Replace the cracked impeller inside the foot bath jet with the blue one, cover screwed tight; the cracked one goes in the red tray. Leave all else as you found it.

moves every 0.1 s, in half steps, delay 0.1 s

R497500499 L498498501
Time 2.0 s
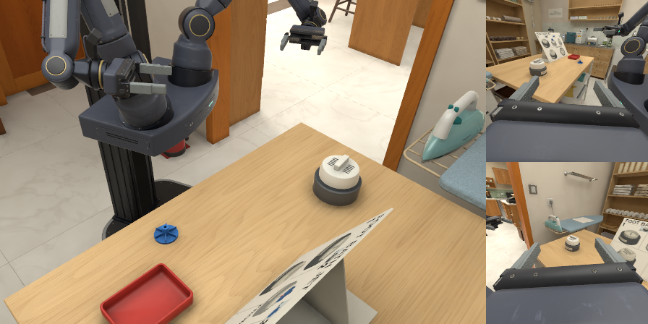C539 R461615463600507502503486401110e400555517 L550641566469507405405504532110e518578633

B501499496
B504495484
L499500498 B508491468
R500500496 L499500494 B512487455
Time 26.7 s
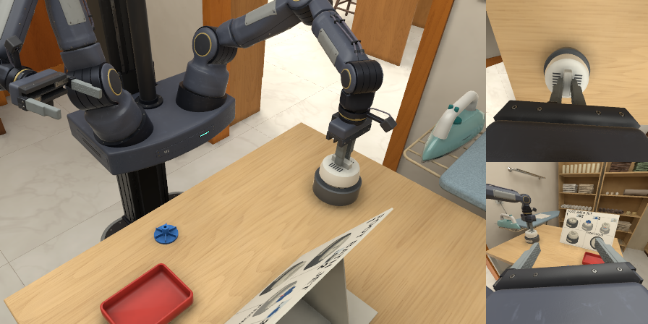C539 R420615435591507459460486409110e388556511 L566663452499600500432500427015e546590526

L500498503501390498500
L500498503500390500500
L500498503500392500500
L500498503500390500500
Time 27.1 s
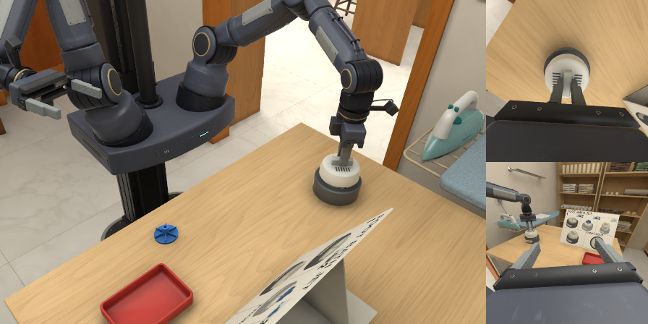C539 R420615435591507459460487409110e388556511 L566663452500600500507500400015e543586525

L500498503500388500500
L500498503500392500500e487492490
L500498503500392500500
L500498503502392501500
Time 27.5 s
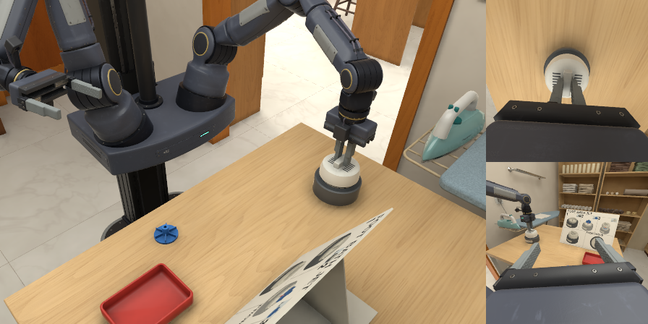C539 R420615435591507459460487409110e388556511 L566663452500600499579500438015e539583523

L500498503502390501500
L500498503500390500500
L500498503501392498500
L500498503501390498500
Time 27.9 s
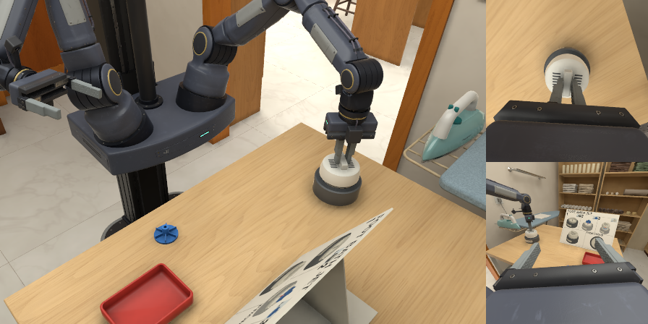C539 R420615435591507459460486409110e388556511 L566663452500600500599500516015e535581520

L500498503500390500500
L500498503500392500500
L500500503500392500500
L500500503500392500500
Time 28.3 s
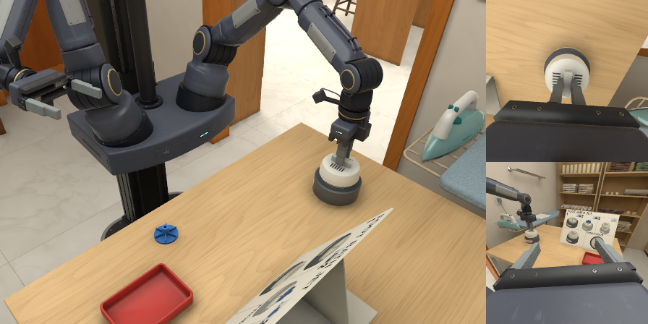C539 R420615435591507459460487409110e388556511 L566663452500600500555500584015e531579518

L500500503500390500500
L500500503500390500500
L500500503500392500500
L500500503500392500500e485498486
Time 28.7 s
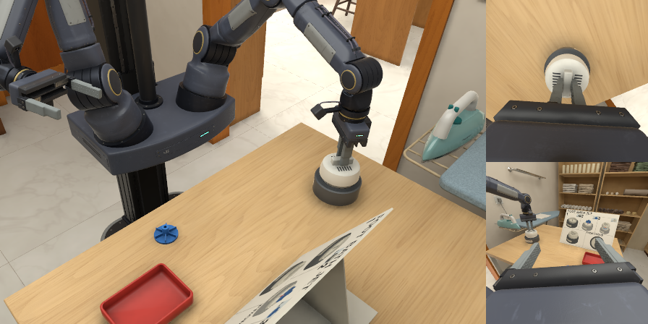C539 R420615435591507459460487409110e388556511 L566662452500600500475500597015e526578514

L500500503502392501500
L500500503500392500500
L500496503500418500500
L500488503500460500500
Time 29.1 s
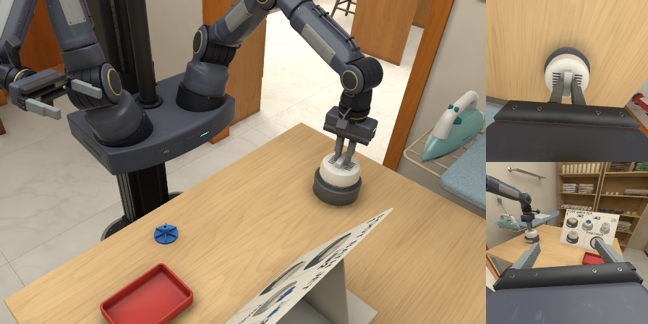C539 R420615435591507459460487409110e388556511 L566662452500600500413500550015e522577511

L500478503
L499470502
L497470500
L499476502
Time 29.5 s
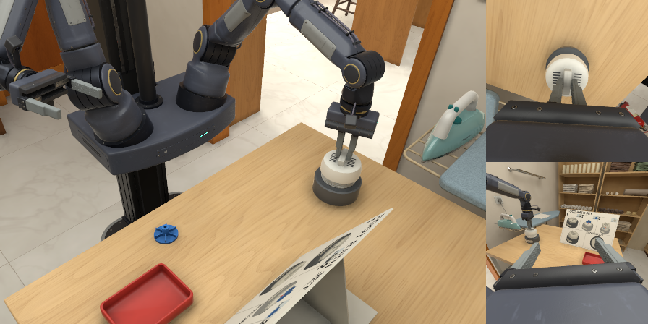C539 R420615435591507459460486409110e388556511 L566658452500600500409500541017e521576511

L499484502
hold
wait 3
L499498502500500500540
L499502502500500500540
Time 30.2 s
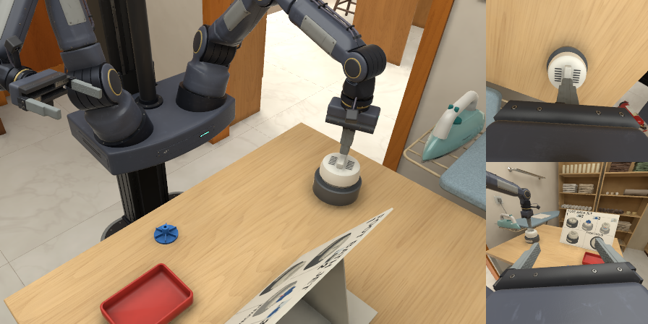C539 R420615435591507459460487409110e388556511 L566655452500600500409500541000e520575512

L500516503500500500540
L500530503500500500540
L499530502500500500540
L499524502498500499537
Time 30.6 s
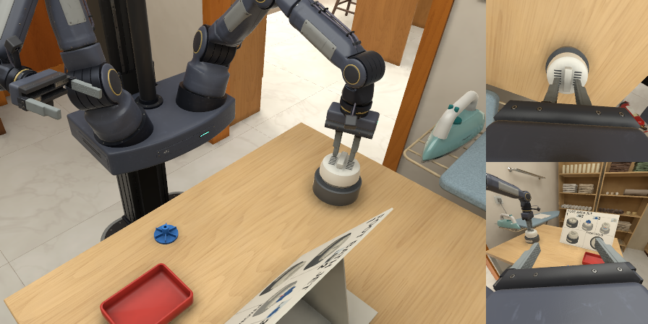C539 R420615435591507459460486409110e388556511 L566660452500600500409500541036e521576511

L500512503
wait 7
L500498503500500500460
L500498503500500500460
L499498502500500500460
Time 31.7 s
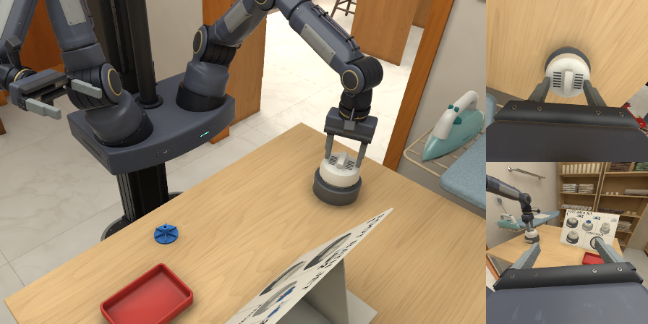C539 R420615435591507459460487409110e388556511 L567662452500600500409500541066e521577510

hold
hold
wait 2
L500500503500500500460
L500500503500500500461
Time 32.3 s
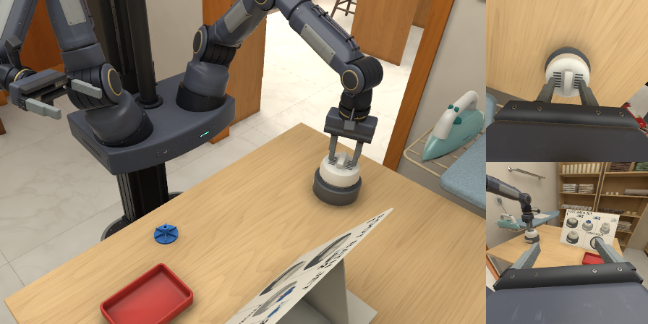C539 R420615435591507459460487409110e388556511 L566662452500600500409500541039e521577510

L499498502
hold
hold
hold
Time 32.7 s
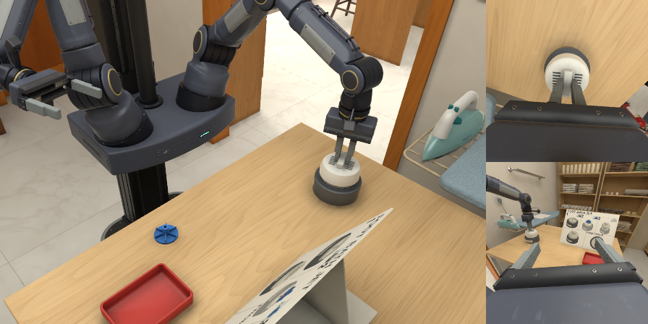C539 R420615435591507459460486409110e388556511 L566662452500600500409500541016e521577510

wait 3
L502498501500482500500
L502500501500468500500
L500496503500476500500
L500494503
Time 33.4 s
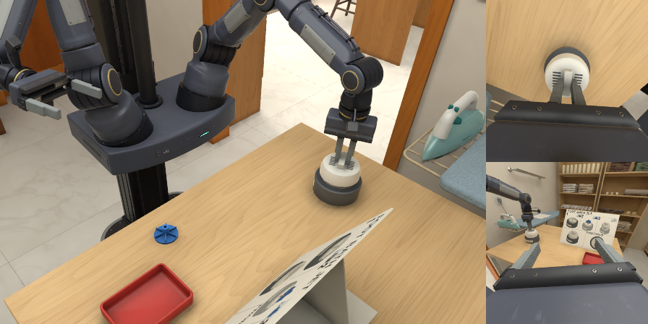C539 R420615435591507459460487409110e388556511 L566662452500600500405500531016e521577510

L498492503
L498490503
L499488502
L499484502
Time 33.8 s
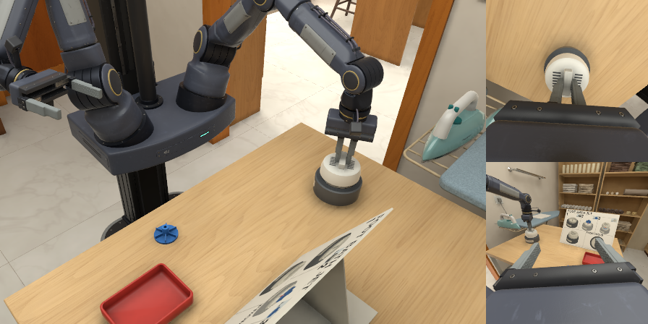C539 R421615435591507459460487409110e388556511 L567662452500600500404500527015e520577510

L499484502
L499480502
L500474503
L500474503
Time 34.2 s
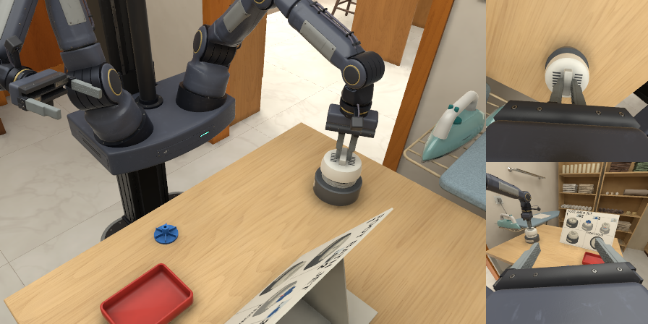C539 R420615435591507459460486409110e388556511 L566659452500600500404500527015e520576510

L499484502
L499494502
hold
hold
R522510482504496505460 L510482513500488500500
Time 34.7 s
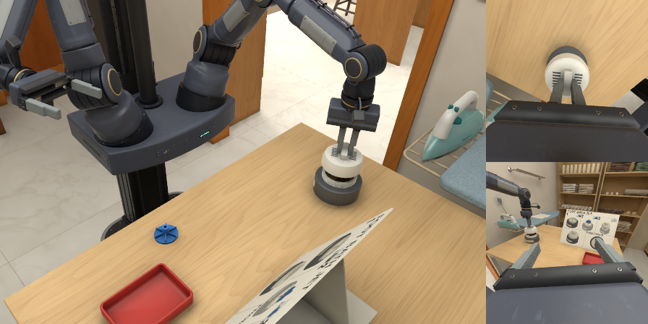C539 R420615435591507459460487409110e388556511 L566655452500600500404500527015e519575511

R549520460507490511460 L523468526500478500500
R568526449509488515460 L541480542499472502500
R580528446509486517500 L554500557500468500500
R587526453508488516460 L558516560500466500500
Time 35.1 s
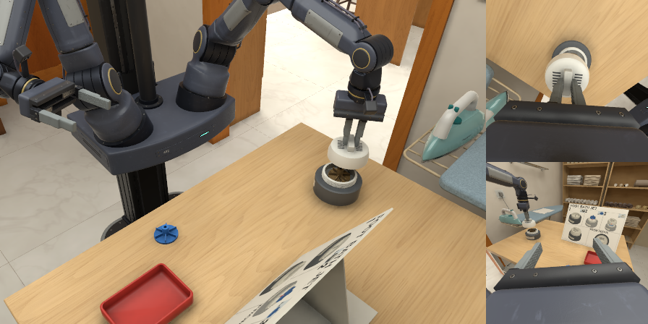C539 R430619427593515466467488406095e385555502 L572651457500600500401500513015e521574514

R592522460508488516464 L553522556498468499500
R599520470508488516500 L546520551498472499500
R603516478506488515500 L538516539500476500500
R604514490506490515500 L526512528501484498500
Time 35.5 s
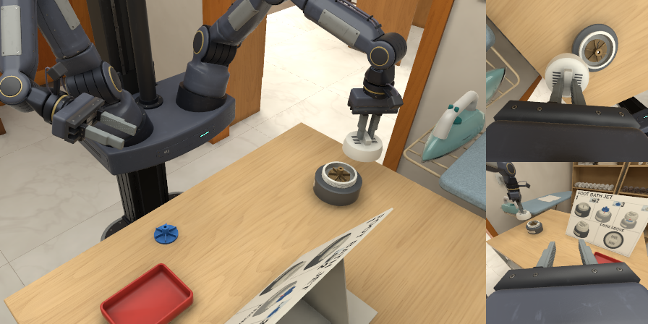C539 R450624418593529477478491403044e383554488 L584656469500600499401500489015e525575517

R605510498505490516500 L515508519501490498500
R604508507505490516500 L507502511
R606506514505490514500 L502500504500498500500
R605504518503492512500
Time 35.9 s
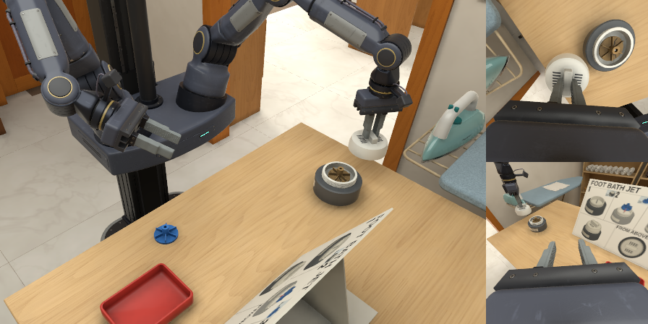C539 R473627416590541486488494401044e385555475 L588658473500600500402500480015e527576518

R606504524502492514500
R602504528503492512500
R604502532503490512500
R604502535503492512500
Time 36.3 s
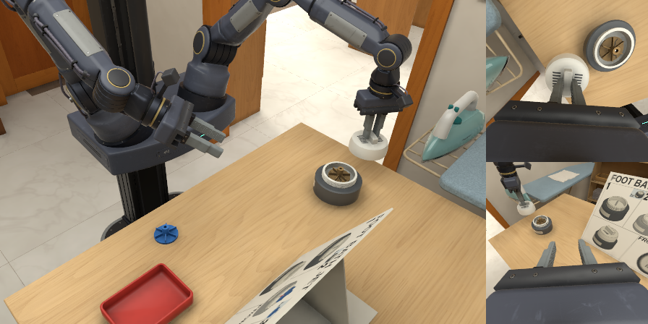C539 R496629421586550494495496400044e392557463 L588658473500600500402500480015e527576518

R600504537501492511500
R598506540501492511500
R597506542501494511500
R600508544500494510500
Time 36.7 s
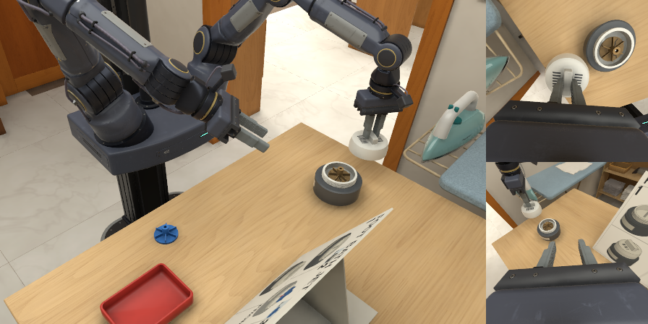C539 R518630428582558500502498400044e407558455 L588658473500600500402500480015e527576518

R595512543499494507500
R593516547501494508500
R593520549501494508500
R593526549499496507500
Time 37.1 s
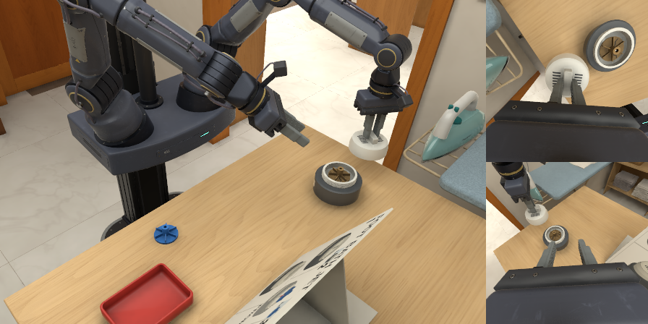C539 R540633437577564505507499400044e428560456 L588658473500600500402500480015e527576518

R587534547499496507500
R577546544499496507500
R571558539501496506500
R551560529
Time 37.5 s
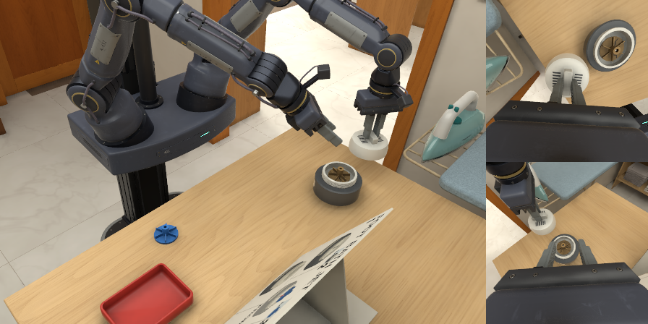C539 R560641448572569508511500401044e449567462 L588658473500600500402500480015e527576518

R531560519500498500500
R513548510
R504536505
R499518502
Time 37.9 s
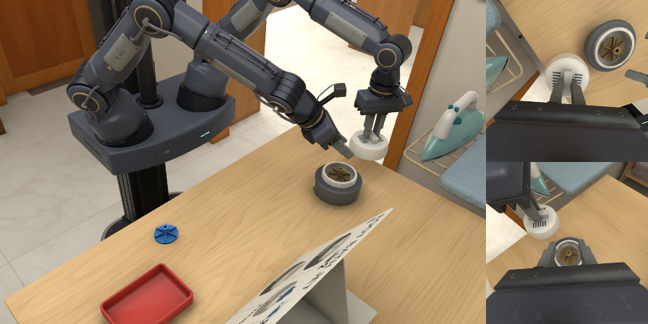C539 R568654452571570509512500401044e459574462 L588658473500600500402500480015e527576518

R497504500
hold
hold
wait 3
R494496501
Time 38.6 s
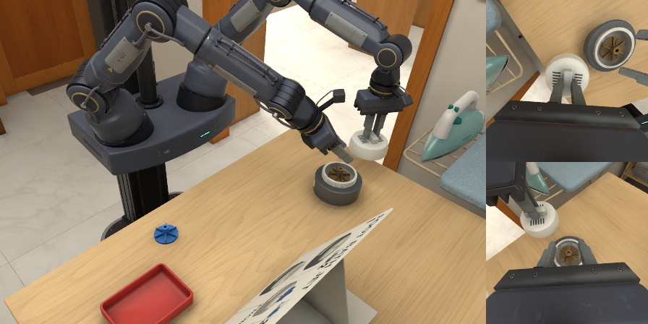C539 R568657452571570509512500401044e460576460 L588658473500600500402500480015e527576518

L496498499
hold
hold
hold
R500520500
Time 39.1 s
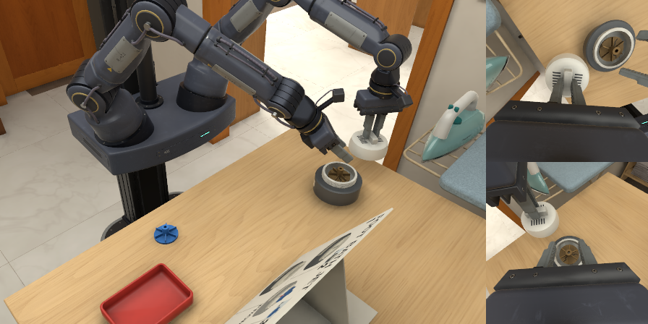C539 R568656452571570509512500401044e460575460 L588658473500600500402500480015e527576518

R500540500
R498546499
R497542500
R497532500
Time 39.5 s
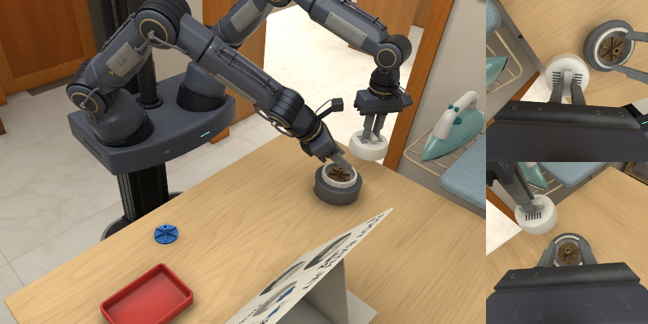C539 R568664452571570509512500401044e462579458 L588658473500600500402500480015e527576518

R497522500
R497510500
hold
hold
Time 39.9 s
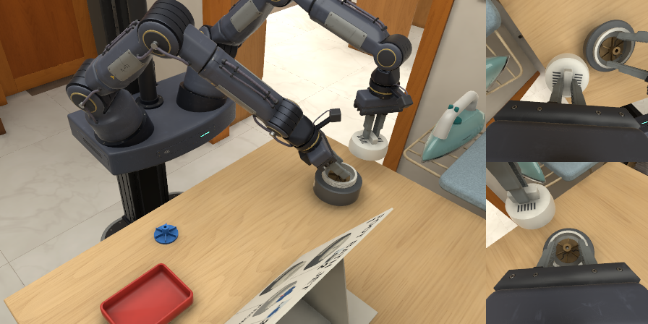C539 R568669452571570509512500401044e463582455 L588658473500600500402500480015e527576518

R497498500500500500460
R497498500500500500460
R498498499500500500460
hold
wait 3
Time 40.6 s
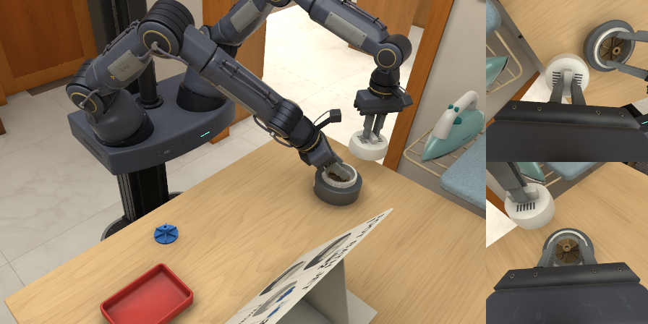C539 R568669452571570509512500401044e463582455 L588658473500600500402500480015e527576518

R499498502500500500467
hold
hold
hold
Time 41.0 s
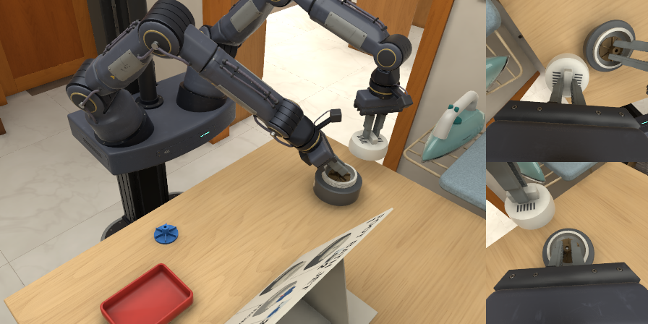C539 R568669452571570509512500401015e463582455 L588658473500600500402500480015e527576518

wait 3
R497480500
R496462499500502500500
R489452489500506500500
R480452474498514499500
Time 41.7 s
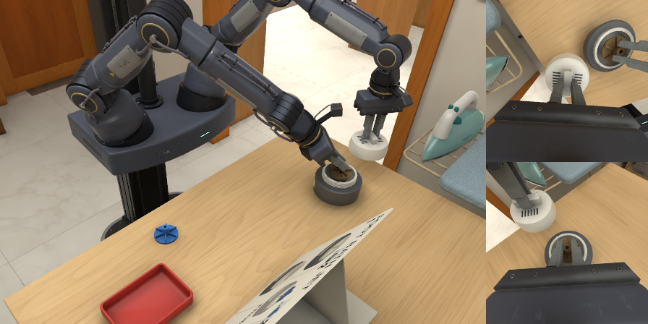C539 R568664452571570508511500401015e462580457 L588658473500600500402500480015e527576518

R460462447500524500500
R442470425500530500500
R429478412500534500500
R423484413500536500500
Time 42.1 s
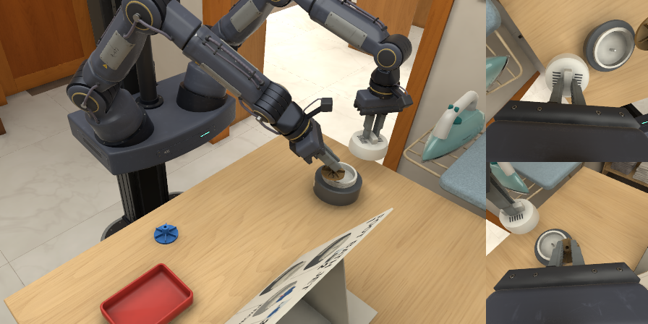C539 R558657439572570495493500400015e456572461 L588658473500600500402500480015e527576518

R422490417500536500500
R420492418499534502500
R418494419499534502500
R416496422500534500500
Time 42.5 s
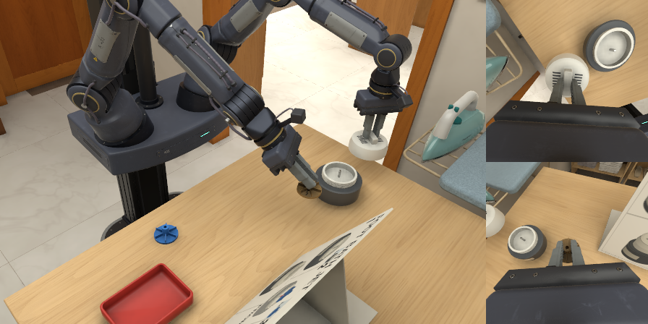C539 R541655420568570476467500406015e447566462 L588658473500600500402500480015e527576518

R412496424500536500500
R411498426500536500500
R410498430500536500500
R409502432499534502500
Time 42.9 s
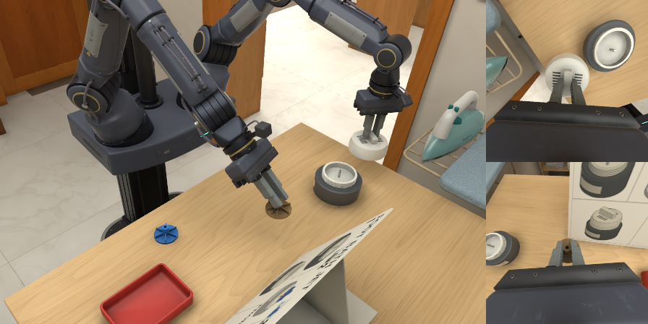C539 R522654404559570459443501418015e441562464 L588658473500600500402500480015e527576518

R406502435499534502500
R403504435500536500500
R401506439500536500500
R401508441499536502500
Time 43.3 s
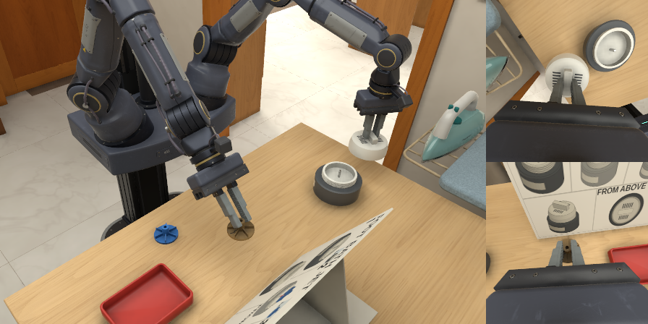C539 R502655389546570445423500436015e438560466 L588658473500600500402500480015e527576518

R400510446499536502500
R398514449500534500500
R397518453500534500500
R399524457500534500500
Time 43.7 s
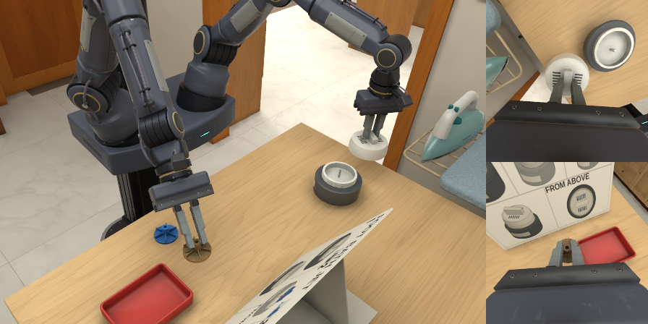C539 R480658378530570435409500458015e437560465 L588658473500600500402500480015e527576518

R418530469500526500500
R439532478500516500500e482510458
R460532487e482512461
R481526495e486510466
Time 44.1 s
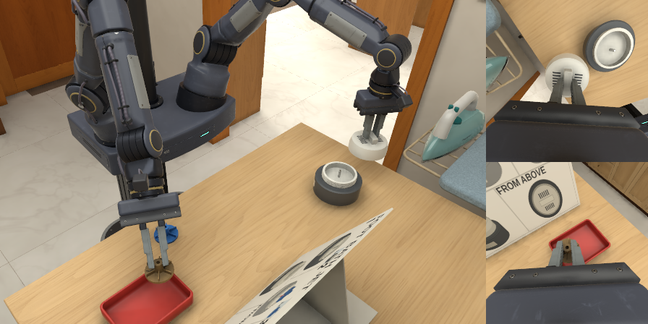C539 R464665371519570431404500474015e434562457 L588658473500600500402500480015e527576518

R492514501e492506481
Re499502494
hold
hold
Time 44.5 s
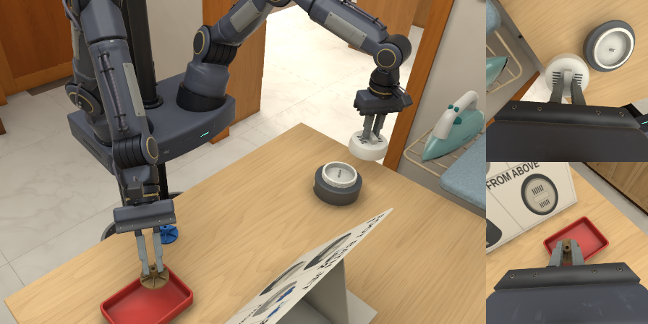C539 R462668371519570431404500474015e431563453 L588658473500600500402500480015e527576518

hold
hold
hold
R500500503
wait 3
R498512486
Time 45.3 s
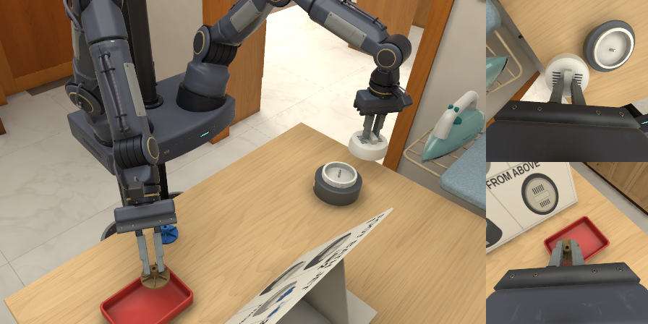C539 R463668371519570431404500473015e432563453 L588658473500600500402500480015e527576518

R498528473e497524455
R497540480e489528446 L499498502
R498546493e490530451
R499538502e491526460
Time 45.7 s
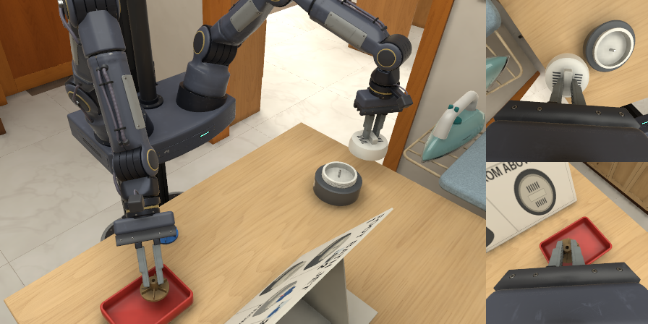C539 R462674367519570431404500474015e431567446 L588658473500600500402500480015e527576518

R500528503e489520469
R498514503e495512481
Re498506493
hold
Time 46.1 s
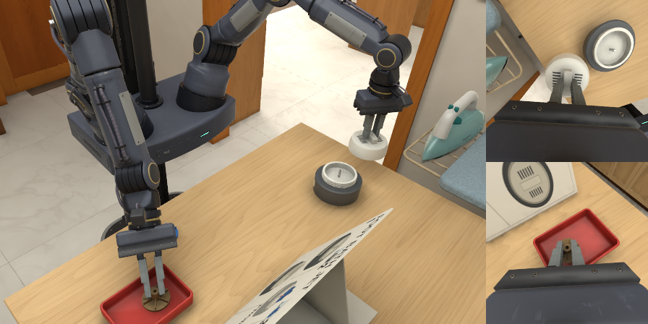C539 R462680367519570431404500474015e428571439 L588658473500600500402500480015e527576518

R499498502
R499498502500500500529
hold
hold
hold
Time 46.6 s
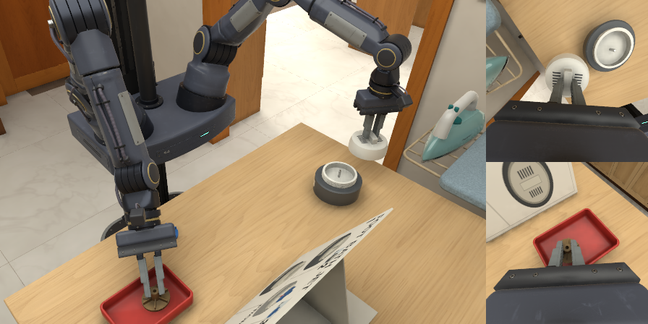C539 R462680367519570431404500474015e428571439 L588658473500600500402500480015e527576518

hold
hold
R499496502
R499482502
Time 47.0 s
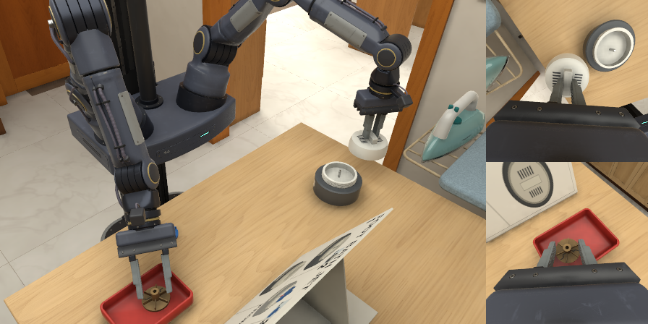C539 R462680367519570431404500473044e428571439 L588658473500600500402500480015e527576518

R499466502
R500458503
R501454506500496500500
R501442521502490501500
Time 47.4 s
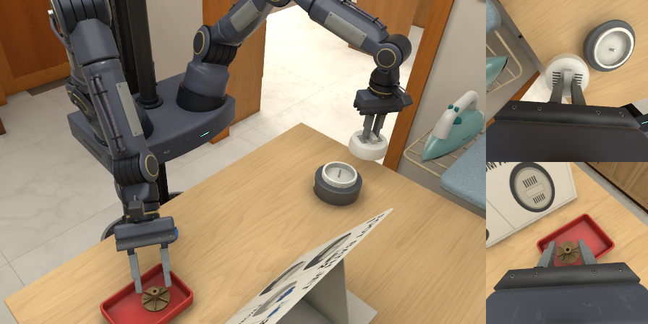C539 R462674367519570431404500473044e428567444 L588658473500600500402500480015e527576518

R501434541503486502500
R500450568506484502500
R500468588506482502500
R500486598505482504500
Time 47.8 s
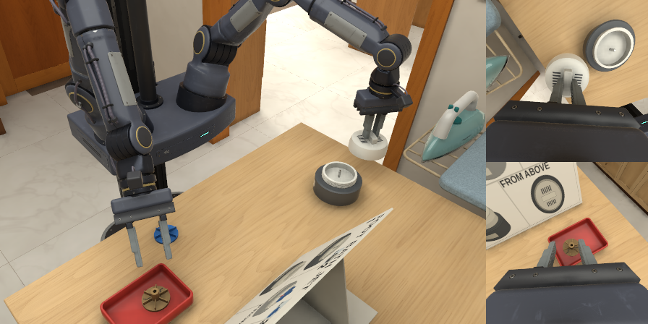C539 R463662376525572435407500464044e423559457 L588658473500600500402500480015e527576518

R499500603505482504500
R497510599506482502500
R495518592506482502500
R494526574503484502500
